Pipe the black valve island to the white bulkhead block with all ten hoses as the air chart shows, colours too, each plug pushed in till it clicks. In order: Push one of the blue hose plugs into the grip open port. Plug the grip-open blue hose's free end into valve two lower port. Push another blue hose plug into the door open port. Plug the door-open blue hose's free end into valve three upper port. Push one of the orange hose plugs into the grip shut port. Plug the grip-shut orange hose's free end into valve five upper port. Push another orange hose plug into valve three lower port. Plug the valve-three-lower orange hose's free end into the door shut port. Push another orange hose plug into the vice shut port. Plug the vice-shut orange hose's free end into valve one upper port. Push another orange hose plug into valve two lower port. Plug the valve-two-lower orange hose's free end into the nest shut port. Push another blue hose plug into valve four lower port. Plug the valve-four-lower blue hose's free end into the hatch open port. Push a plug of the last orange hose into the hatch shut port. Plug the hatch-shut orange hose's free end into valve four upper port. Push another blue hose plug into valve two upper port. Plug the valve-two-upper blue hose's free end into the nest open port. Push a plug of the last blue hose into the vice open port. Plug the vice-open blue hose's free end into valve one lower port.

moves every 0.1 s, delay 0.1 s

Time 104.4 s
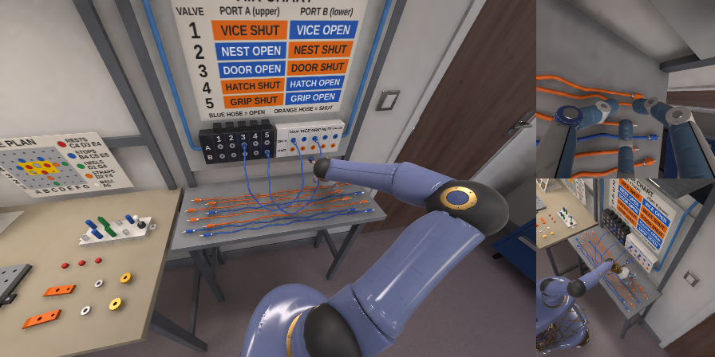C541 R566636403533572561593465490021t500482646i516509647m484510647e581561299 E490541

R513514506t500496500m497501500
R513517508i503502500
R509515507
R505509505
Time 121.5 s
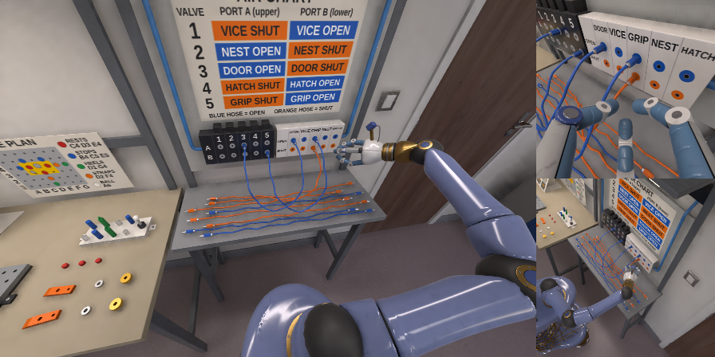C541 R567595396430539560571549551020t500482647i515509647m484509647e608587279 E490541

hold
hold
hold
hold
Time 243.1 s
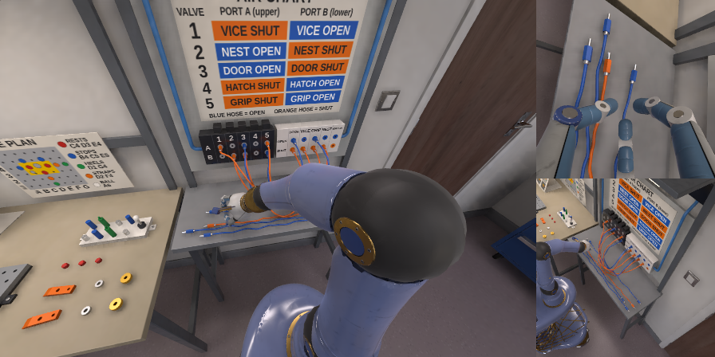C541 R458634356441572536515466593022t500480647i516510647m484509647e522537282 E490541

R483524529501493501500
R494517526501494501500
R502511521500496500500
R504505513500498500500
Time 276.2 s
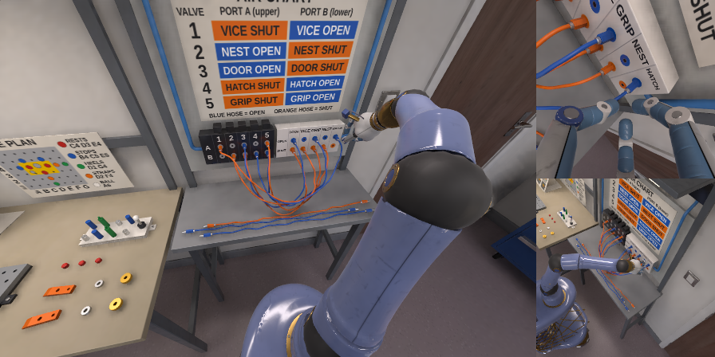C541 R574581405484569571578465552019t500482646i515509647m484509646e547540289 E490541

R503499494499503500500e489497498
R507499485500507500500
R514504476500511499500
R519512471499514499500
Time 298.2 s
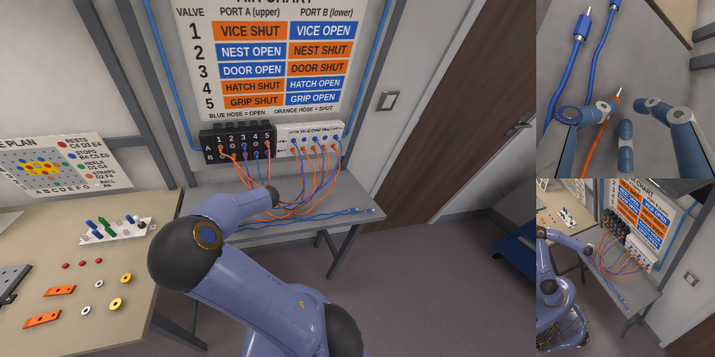C541 R460648362438572530505466594021t500482647i516509647m484509647e471561279 E490541

R512500495500502500500
R512501494500502500500
R509505496
R505508499
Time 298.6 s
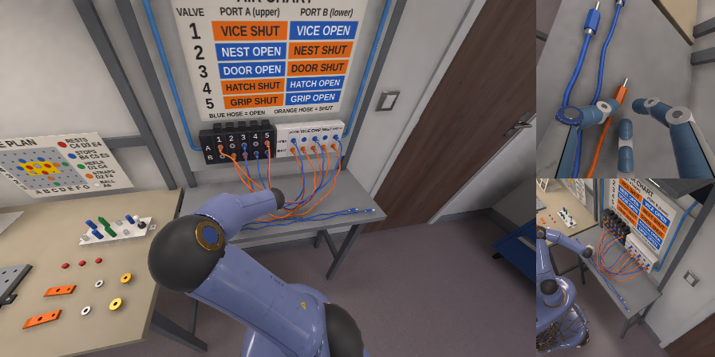C541 R464649360438572531507465594020t500482647i516509647m484509647e472560279 E490541

R502508500
R500506500
hold
hold
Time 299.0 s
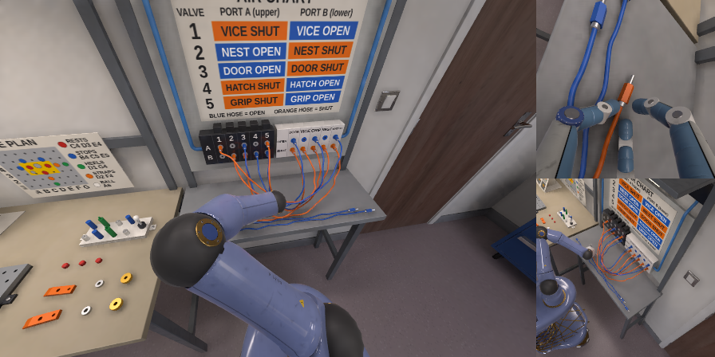C541 R464651360438572531507466594019t500484646i516509647m484509647e471561280 E490541

Rt500498501
hold
Rt500501501i497498500m502498500
Rt500503501i495497500m504497500
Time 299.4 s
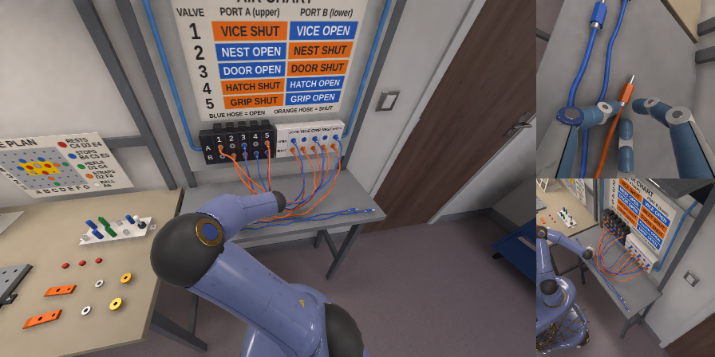C541 R464651360438572531507466594018t500484646i515509647m485509647e472561280 E490541

Rt500504501
Rt500504500i495497500m504497500
Rt500505500i495497500m504497500
Rt500505500i495497500m505497500
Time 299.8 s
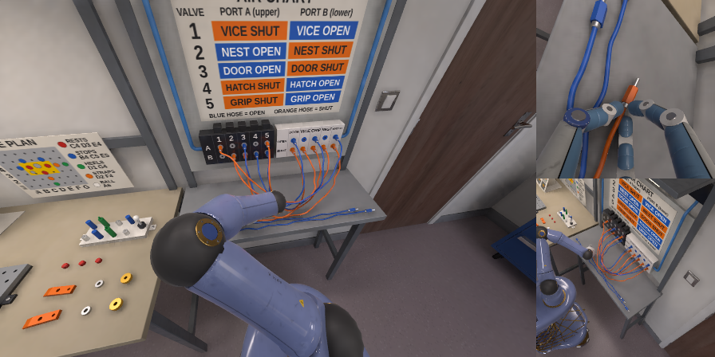C541 R464651360438572531507466594008t500489647i510506648m488507647e471561280 E490541

R500501500t500506500i499499499m505497500
Rt500507499i501500499m501499499
Rt500508499
Rt500505498i499499499m503497498
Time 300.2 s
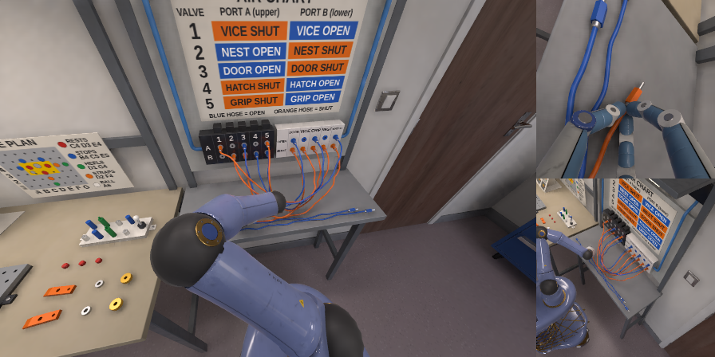C541 R464651360438572531507466594005t500493648i509505647m489509648e471561280 E490541

Rt500511493i487492492m516488491
Rt500520486i475485482m527481480
Rt500523484i474485479m529480476
R500496500t500518489i484490488m522486484
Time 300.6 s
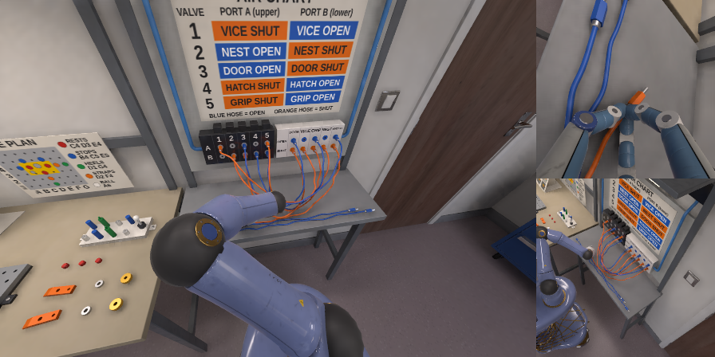C541 R464651360439572531507466594000t500494647i503503644m492506647e471561280 E490541

R501492500t500514492i489492493m517489489
R502486499
R503483498
R502488498
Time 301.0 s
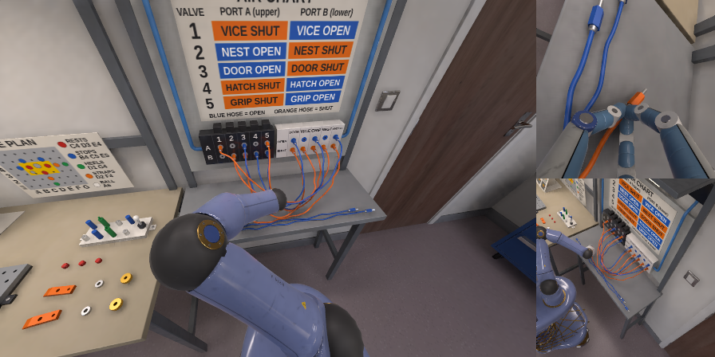C541 R465646360439572531507465594000t500494647i503503644m492506647e474558278 E490541

R501495500
hold
hold
hold
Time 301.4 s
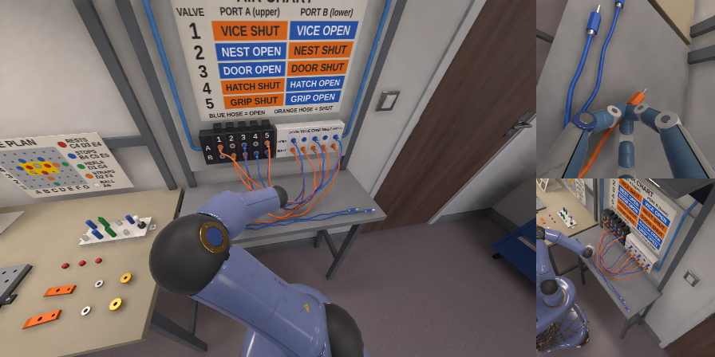C541 R465645360439572531507466594000t500494647i503503644m492506647e474557277 E490541

hold
hold
Ri504501502
hold
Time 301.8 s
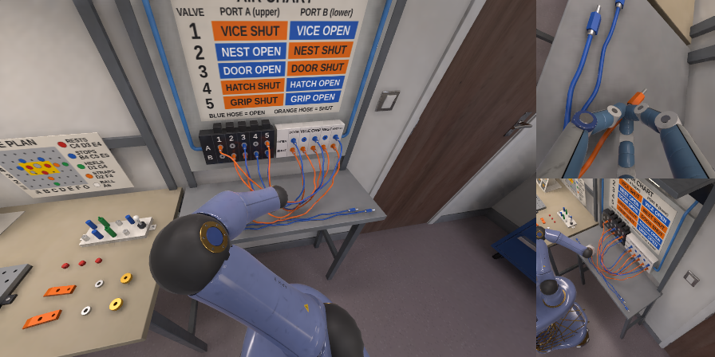C541 R465645360439572531507466594000t500494647i504504645m492506647e474557277 E490541

hold
hold
hold
hold
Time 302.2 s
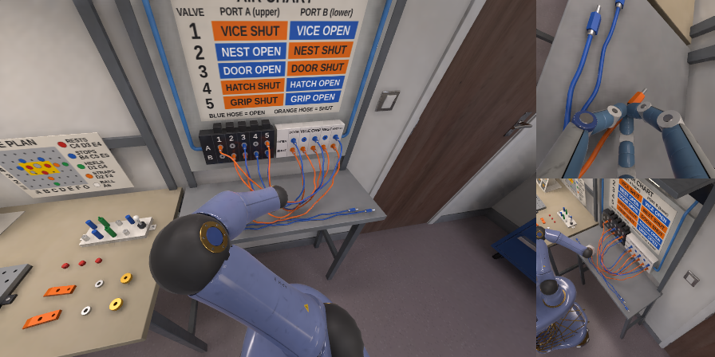C541 R465645360439572531507466594001t500494647i507506646m492507647e474557277 E490541

hold
hold
hold
hold
R499492493500504501500
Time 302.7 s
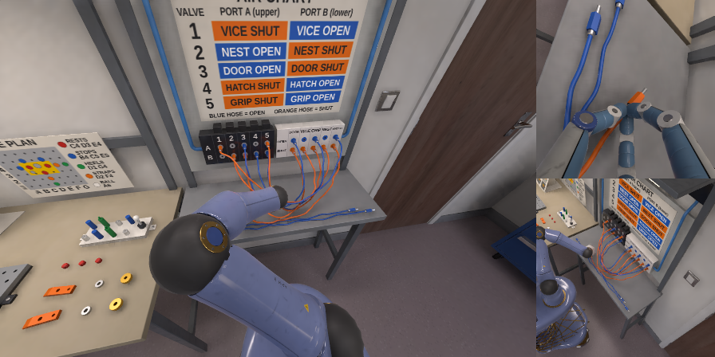C541 R465645360439572531507466594001t500494647i507506646m492507647e474557277 E490541

R499482486500507501500e505491467
R501471481501510500500e509489453
R502463481501511500500e511491446
R505454483500511501500e509497445
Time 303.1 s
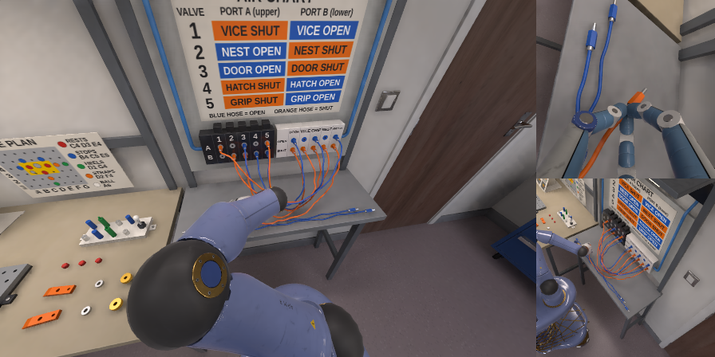C541 R466634353442572540519465592001t500494647i507506646m492507647e478553259 E490541

R509449486500512501500e504506449
R512447493501513500500e499511458
R513447498501513500500e495512470
R515448506501514501500e493511484
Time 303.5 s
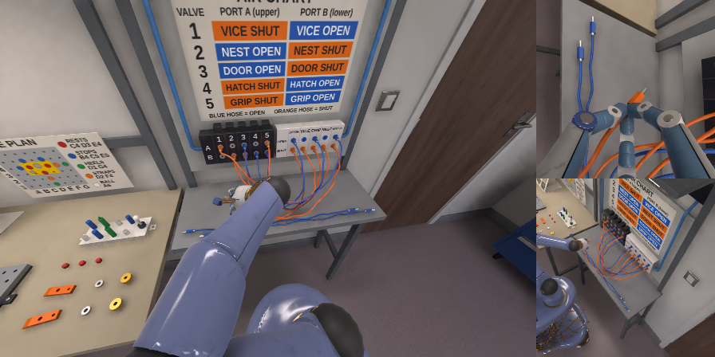C541 R470612350450571550535464586001t500494647i507506647m492507647e478557242 E490541

R518450513501515501500e493508496
R520454521501516501500e493504508
R521458528501517501500e492501518
R520466537501517501500e492499527
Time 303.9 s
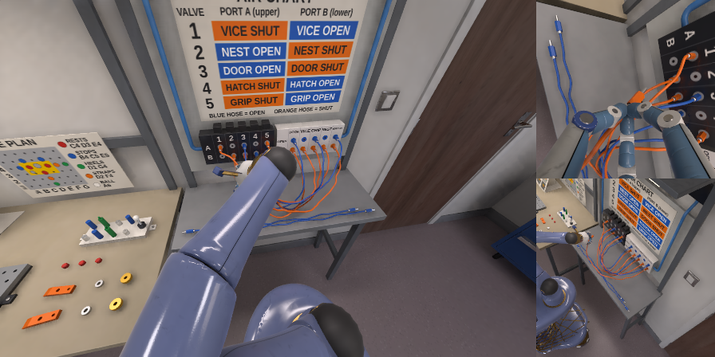C541 R478593358461570561554464576001t500494647i507506647m492507647e476558244 E490541

R520474543502517501500e493499533
R518486548502517501500e492500537
R514496550502516500500e491503539
R509505545502513500500e492505535
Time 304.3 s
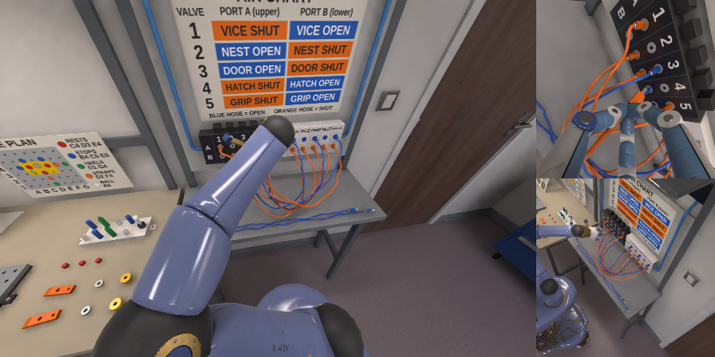C541 R487586380478569569572464559001t500494647i507506647m492507647e473558260 E490541

R505509537502510501500e493507528
R502509526502507501500
R500507518
R499504509
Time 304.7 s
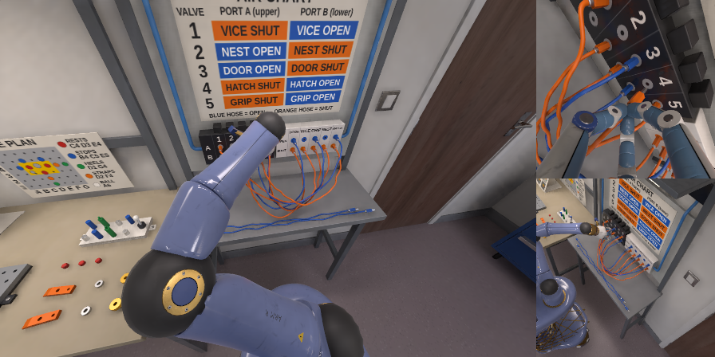C541 R487589390483568572577464552001t500494647i507506647m492507647e471560269 E490541

hold
hold
R500500500
hold
R499501503
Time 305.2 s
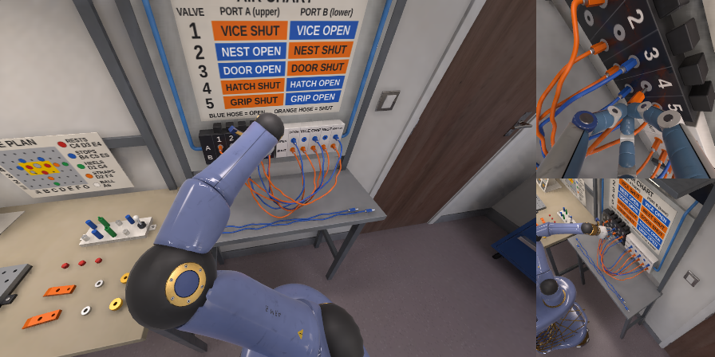C541 R487590391483567572577463552001t500494647i507506647m492507647e471560270 E490541

R498503506
R499503506
R500503504
R501502502
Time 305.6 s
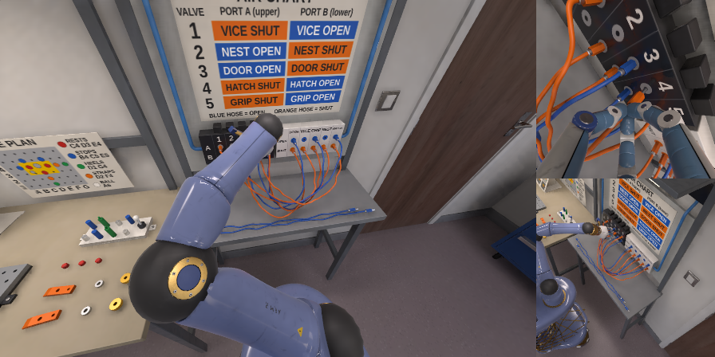C541 R487591393483567572577463552001t500494647i507506647m492507647e471560271 E490541

R501502503
R501501503
R501501503
R500501503
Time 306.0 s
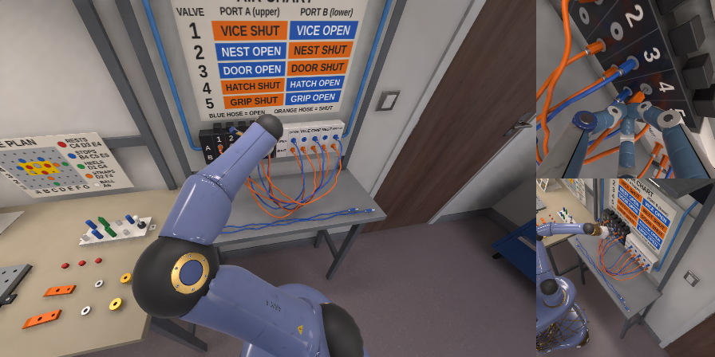C541 R487592394483567572577463552001t500494647i507506647m492507647e471560273 E490541

R500500503
R500500503
R499499502
R499499502
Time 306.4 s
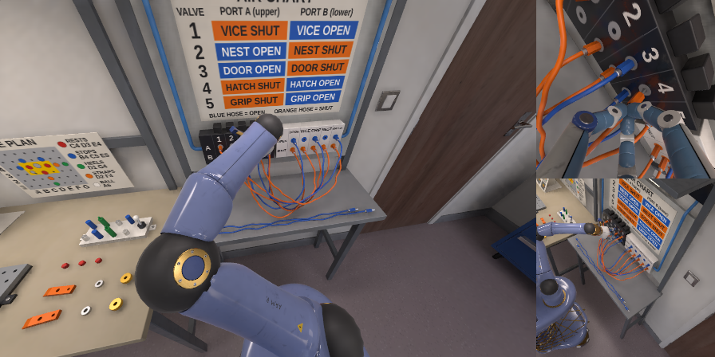C541 R487592395483567572577463552001t500494647i507506647m492507647e471560274 E490541

hold
hold
hold
R500500505501500500500
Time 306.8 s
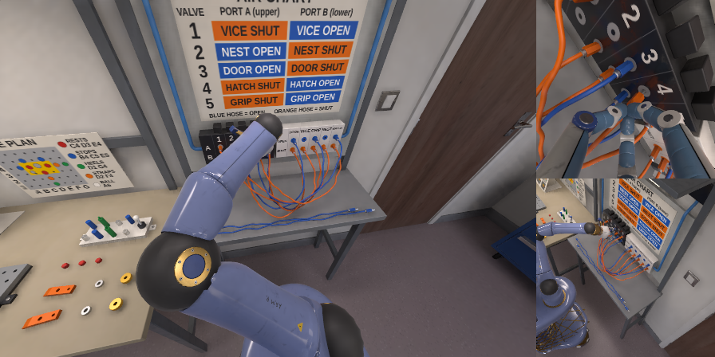C541 R487592395483567572577463552001t500494647i507506647m492507647e471560274 E490541

R499501509502500500500
R498501512
R498501512501499500500e499503511
R498500514
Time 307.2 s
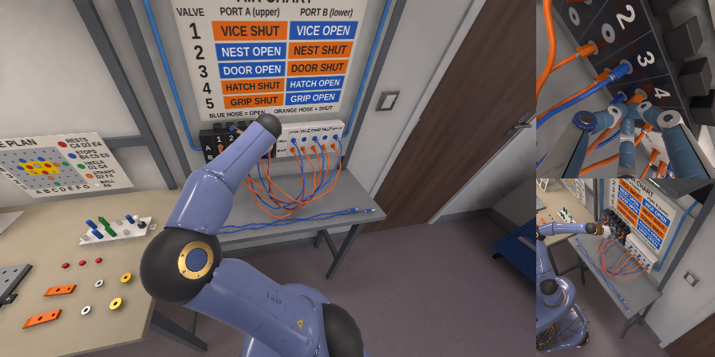C541 R486592399483566573577463552001t500494647i507505646m492507647e471560277 E490541

R497501516
R497500512i501498501
Ri503499502
R499501506i505499504
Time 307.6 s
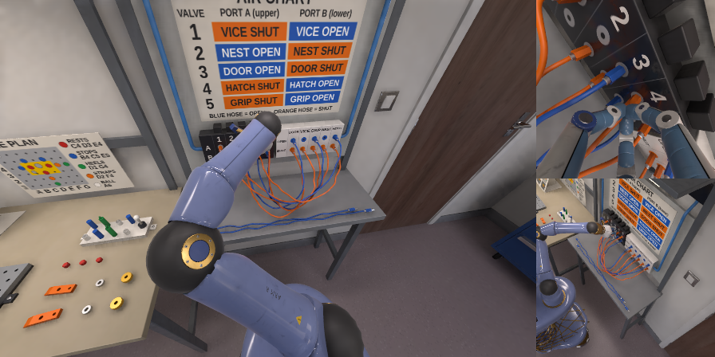C541 R486591401483566573577463552000t500493647i505504645m491506647e471561279 E490541

R500502500i507499504
R500502497i509500504
R500501496i506500502
Ri502499499
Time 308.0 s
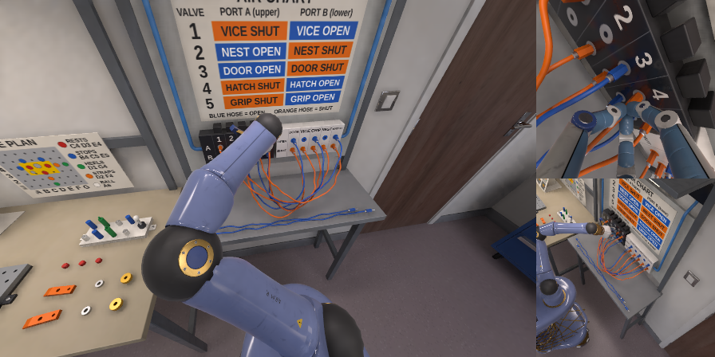C541 R487592398483566573577462552002t500494647i509504649m491506647e471560276 E490541

R500500499i498499497
Ri496499497
Ri497499498
Ri498499500
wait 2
R500499498
hold
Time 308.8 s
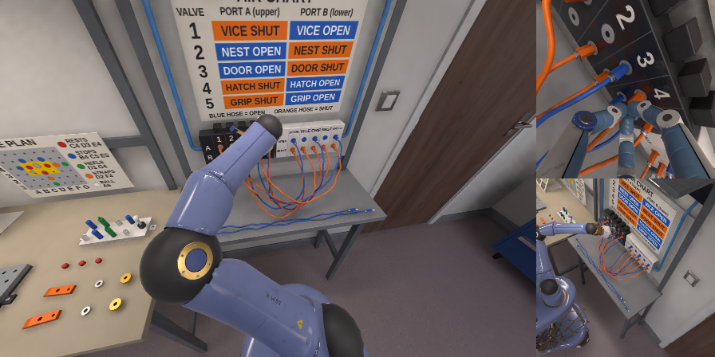C541 R486592398482566573577462552002t500494647i508505648m491506647e471560275 E490541

hold
hold
R500500500t500493499i502501499m498499499
Rt500486499i507504499m492502499
R501499499t500485498m492503499
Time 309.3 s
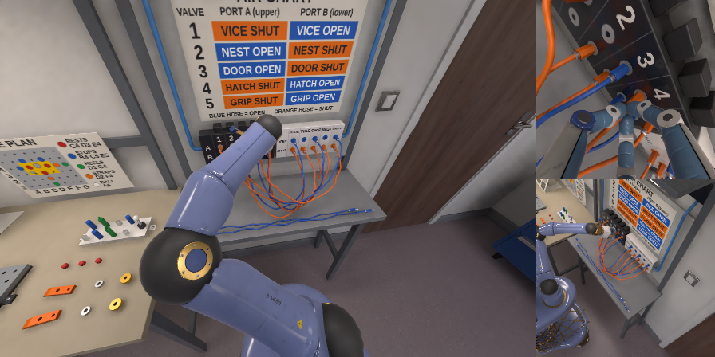C541 R486592398482566573577462552009t500488646i510506647m489507647e471560275 E490541

R501497498t500490499m493502499
R501495495t500499500m497501500
R502493491t500503501m500500501
R504488484
